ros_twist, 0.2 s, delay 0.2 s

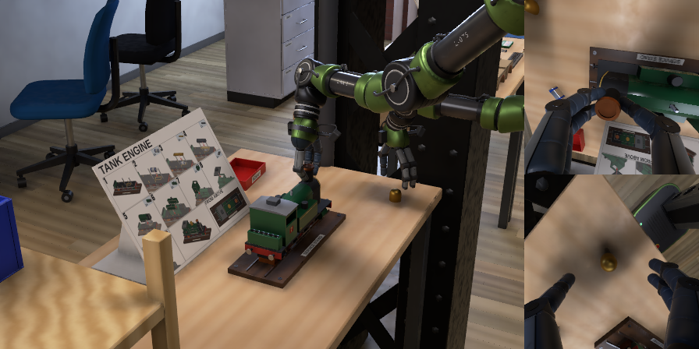R 467 -294 919, -11 8 -99, -78 61 13, 104, tips 0 -61 145, 12 59 147, -12 59 147. L 611 -46 1004, 1 -15 -99, -3 99 -15, 16, tips 0 17 144, 12 -17 146, -12 -16 145. Base. Camera -80 1423 1756, 44 -79 -42, -88 -48 -2

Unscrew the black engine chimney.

right_twist: {linear: {x: 0.000, y: 0.000, z: 0.000}, angular: {x: 0.00, y: 0.00, z: 0.00}}
right_gripper: {position: 0.104}
right_thumb: {thumb_x: 0.000, thumb_y: 0.000, thumb_z: 0.000}
right_index: {index_x: 0.000, index_y: 0.000, index_z: 0.000}
right_middle: {middle_x: 0.000, middle_y: 0.000, middle_z: 0.000}
left_twist: {linear: {x: -0.003, y: -0.004, z: 0.000}, angular: {x: 0.00, y: -0.01, z: 2.05}}
left_gripper: {position: 0.001}
left_thumb: {thumb_x: 0.000, thumb_y: 0.000, thumb_z: 0.000}
left_index: {index_x: 0.000, index_y: 0.000, index_z: 0.000}
left_middle: {middle_x: 0.000, middle_y: 0.000, middle_z: 0.000}
cmd_vel: {linear: {x: 0.000, y: 0.000}, angular: {z: 0.00}}
